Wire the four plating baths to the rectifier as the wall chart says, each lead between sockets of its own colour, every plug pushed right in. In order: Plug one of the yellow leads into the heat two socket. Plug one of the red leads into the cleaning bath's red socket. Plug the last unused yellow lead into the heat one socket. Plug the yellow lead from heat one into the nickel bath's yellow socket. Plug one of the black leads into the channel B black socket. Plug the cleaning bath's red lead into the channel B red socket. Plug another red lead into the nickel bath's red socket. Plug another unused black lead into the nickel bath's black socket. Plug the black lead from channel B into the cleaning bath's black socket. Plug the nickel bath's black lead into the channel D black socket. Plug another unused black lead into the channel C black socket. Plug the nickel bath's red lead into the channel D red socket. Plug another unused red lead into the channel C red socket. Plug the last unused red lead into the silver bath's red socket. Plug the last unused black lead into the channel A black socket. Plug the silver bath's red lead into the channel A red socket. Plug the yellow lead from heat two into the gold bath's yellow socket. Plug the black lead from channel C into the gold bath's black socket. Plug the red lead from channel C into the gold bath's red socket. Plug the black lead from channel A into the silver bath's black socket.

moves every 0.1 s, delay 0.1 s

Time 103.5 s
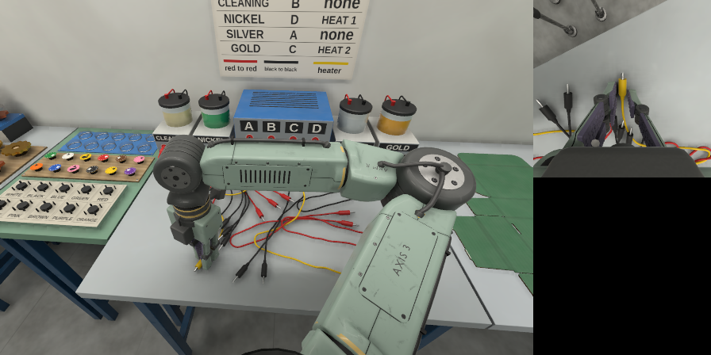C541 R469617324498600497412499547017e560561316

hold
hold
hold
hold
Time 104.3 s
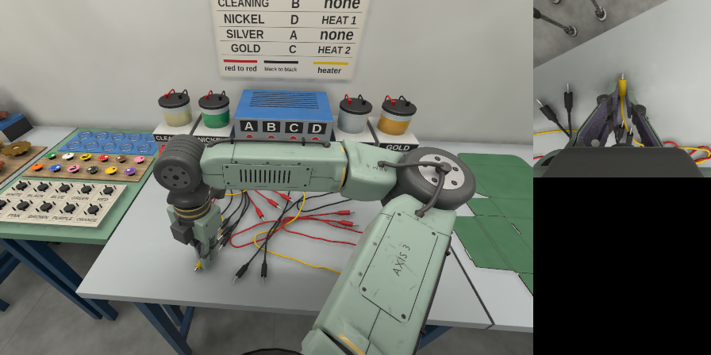C541 R469616325498600497412499547011e560560316

R464475510500513500500e465476518
R452486511500516500500e455480523
R449493514500517500500e452484522
R453496523501518500500e454489519
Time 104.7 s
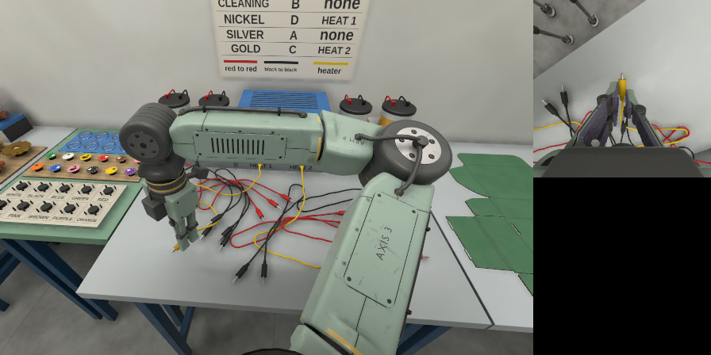C541 R457606329498600497420500560011e548551322

R460496533501518501500e462493514
R469496543501518501500e468496511
R478496549501517501500e474498508
R492496552501517500500e484501505
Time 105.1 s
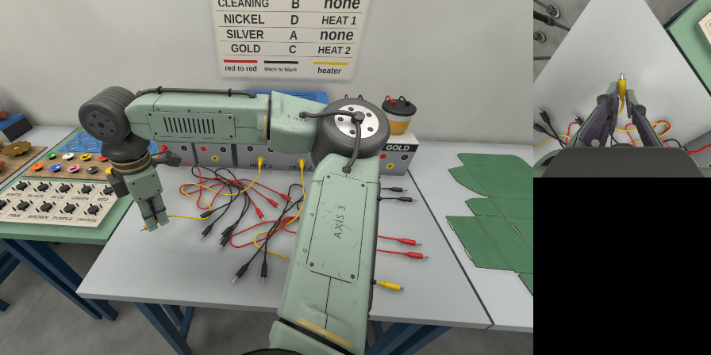C541 R440604341497600497438500578011e531548329

R503498550501520500500e493501502
R506499533500534500500e498496499
R504500514499549499500e501501500
R502500502499557499500
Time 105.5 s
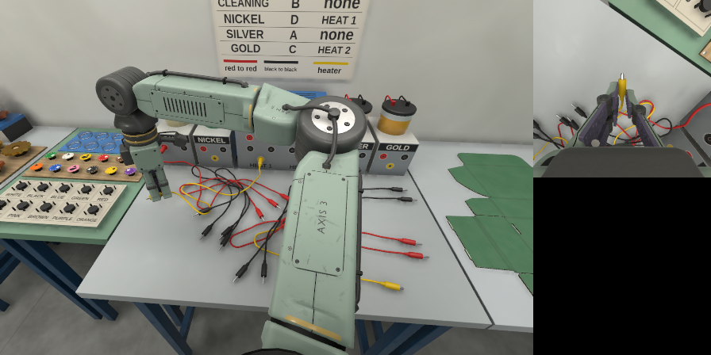C541 R439603360497600498466501594011e526547330

R501501501499558499500
R501500501498559499500e499501501
R500500500498559499500
R500501500497559499500e500503501
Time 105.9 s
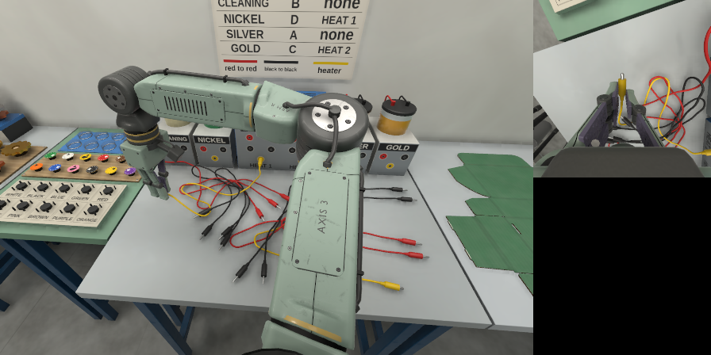C541 R439602360497600499545502589011e526547330

R502500502498555499500e500503501
R513499518499542499500
R526500534501527499500
R535501543501520499500e514500496
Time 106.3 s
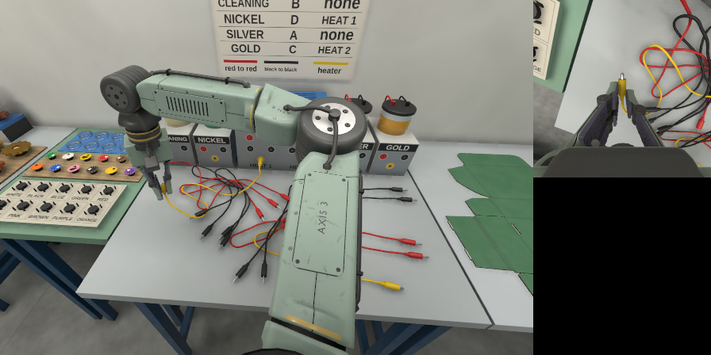C541 R441603363497600499594503535011e527548330

R536502541502518499500e512499496
R537502541503517499500e512499496
R536503540503517499500e509501497
R525509534502514498500
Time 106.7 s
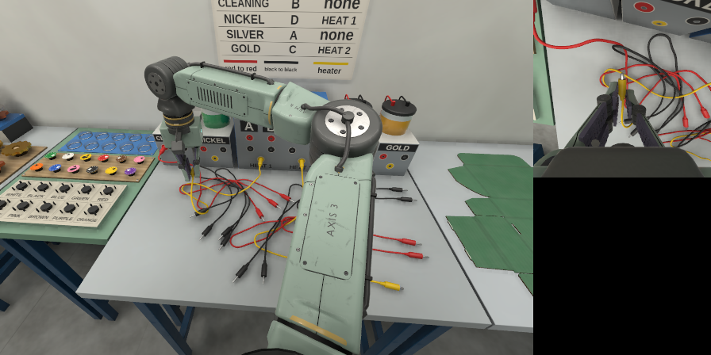C541 R456603380498600501600502509011e532549329

R512515529502511498500
R502515519501506498500
R500512511
R500506505501500500500
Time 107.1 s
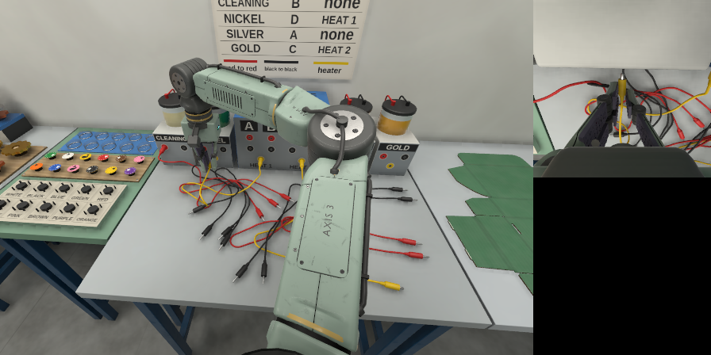C541 R463608392501600503600499492011e530551330

R500503502
hold
hold
hold
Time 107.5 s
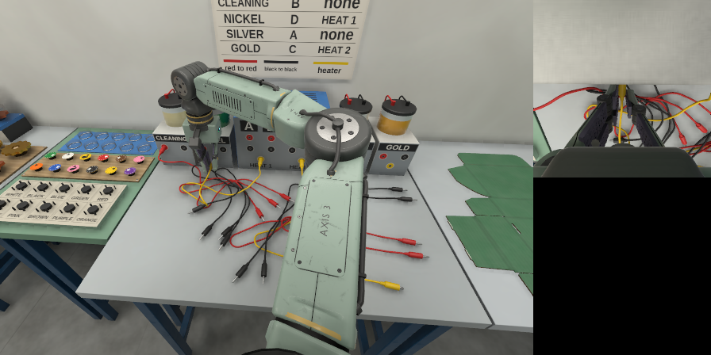C541 R463610393501600504600499492011e530552331

R501500503501500500500
R501500506
R501501509501500501500
R500501510
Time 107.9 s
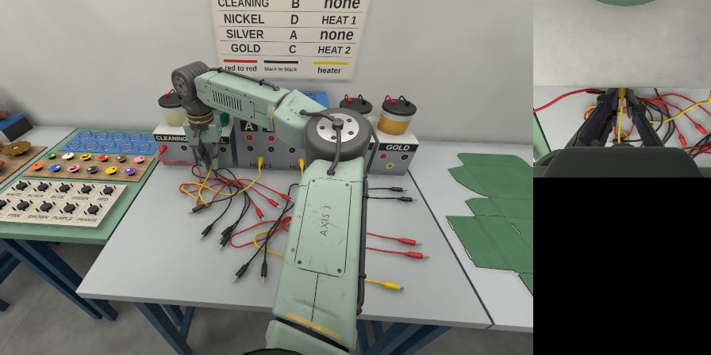C541 R463609394501600504600500492011e530553331

R501500509
R501500508
R501500509
R501500510
